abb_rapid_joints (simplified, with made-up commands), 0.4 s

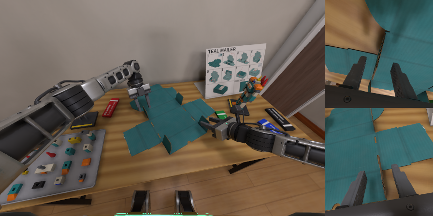R joints 29 75 -68 125 2 -25 64, 420 -216 830, 71 41 -57, 49 -87 0, 45. L joints 70 9 -70 37 87 -99 56, 515 98 826, -39 -22 -89, 49 -87 0, 45. Torso joints 390. Base. Head 0 48. Camera 119 0 1262, 67 0 -74, 0 -100 0
T_ROB_R: MoveAbsJ [29.2,74.9,-68.5,125.2,2.4,-25.4,64.4], v10, fine, tool0;
T_ROB_R: g_MoveTo 44.9;
T_ROB_L: MoveAbsJ [70.3,9.3,-70.2,37.1,87.5,-99.5,56.0], v10, fine, tool0;
T_ROB_L: g_MoveTo 44.5;
Set_torso [390.5];
Set_base [0.0,0.0,0.0];
Set_head [0.1,48.0];

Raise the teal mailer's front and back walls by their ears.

T_ROB_R: MoveAbsJ [29.8,73.7,-71.0,123.2,-2.0,-24.5,67.9], v40, fine, tool0;
T_ROB_L: MoveAbsJ [69.4,8.0,-70.5,34.3,86.7,-98.1,54.1], v40, fine, tool0;
Set_base [0.1,0.0,0.0];
